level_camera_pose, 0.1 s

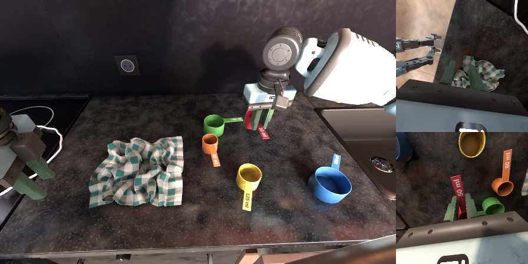R 173 343 387, 1 100 1, -99 1 -14, 17. L -296 309 182, 0 100 0, -21 0 98, 32. Base. Head -12 44. Camera 1379, 0 69 72, 100 0 0
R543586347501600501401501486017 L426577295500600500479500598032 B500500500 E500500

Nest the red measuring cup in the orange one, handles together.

R532586340500600501401500486009
